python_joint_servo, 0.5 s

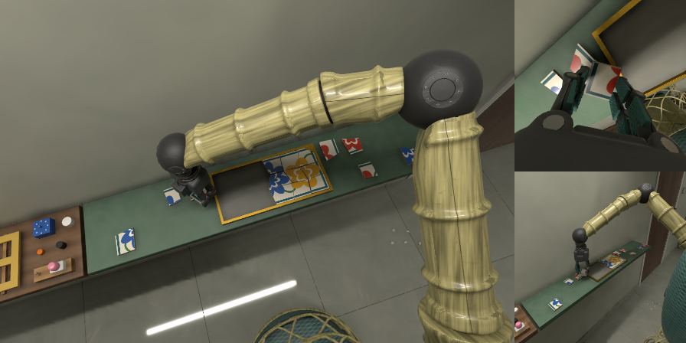R joints 127 13 57 102 124 64 -52, 670 99 63, 0 1 -100, -84 -54 0, 47. Torso joints 504. Base. Camera 320 42 856, 39 -13 -91, -39 -92 -4
arm.servo_j([2.210, 0.226, 1.003, 1.778, 2.168, 1.121, -0.915])
arm.gripper.move(0.047)
torso.move(0.504)
base.move(0.000, 0.000, 0.000)

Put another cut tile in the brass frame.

arm.servo_j([2.273, 0.256, 0.873, 1.784, 2.233, 1.056, -0.534])
arm.gripper.move(0.041)
torso.move(0.505)
